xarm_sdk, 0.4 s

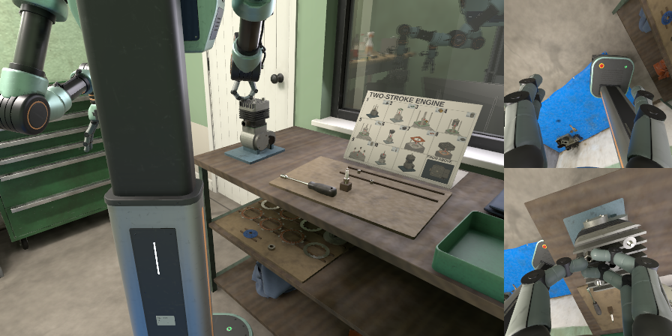R 629 -187 238, 0 1 -100, 50 -87 -1, 0, tips 0 -9 130, 12 12 132, -12 -2 127. L 276 256 171, 0 0 -100, 0 -100 0, 126, tips 0 75 145, 12 -74 147, -12 -74 147. Base. Camera -784 -250 540, 92 3 -40, 2 -100 -2
right.set_servo_cartesian([629.2, -187.0, 237.7, -179.7, -0.1, 29.9])
right.set_gripper_position(0)
right.move_thumb(0.0, -8.9, 129.5)
right.move_index(11.5, 11.8, 131.7)
right.move_middle(-11.5, -1.8, 127.0)
left.set_servo_cartesian([275.5, 255.7, 170.7, 179.8, 0.0, -0.1])
left.set_gripper_position(850)
left.move_thumb(0.0, 75.1, 145.5)
left.move_index(11.5, -74.1, 146.5)
left.move_middle(-11.5, -74.1, 146.5)
base.move(0.0, 0.0, 0.0)

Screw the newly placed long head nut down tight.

right.set_servo_cartesian([631.9, -182.8, 237.6, -179.7, -0.1, -23.9])
right.move_thumb(0.0, 8.8, 116.3)
right.move_index(11.5, -9.4, 119.1)
right.move_middle(-11.5, -8.8, 121.6)
left.set_servo_cartesian([276.4, 255.1, 170.9, 179.7, 0.1, -0.1])
base.move(0.1, 0.0, 0.0)
